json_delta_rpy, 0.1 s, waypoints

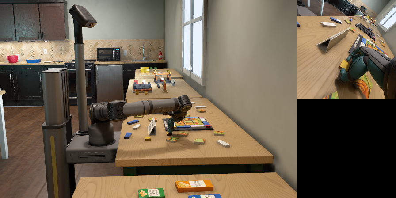R 410 -56 7, -24 0 -97, -1 100 0, 18, tips 14 18 91, 14 60 91, 5 36 62. Base. Camera 252 -1536 476, 4 98 -19, 100 -4 -1

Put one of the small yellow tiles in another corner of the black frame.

{"arm": {"position": {"x": -0.2, "y": 0.0, "z": -6.3}, "thumb": {"thumb_x": 0.1, "thumb_y": 0.1, "thumb_z": 0.0}, "index": {"index_x": 0.0, "index_y": 0.3, "index_z": -0.7}, "middle": {"middle_x": 0.0, "middle_y": 0.2, "middle_z": -0.5}}, "base": {"forward": 0.4, "left": -0.3, "turn_left": 0.0}}
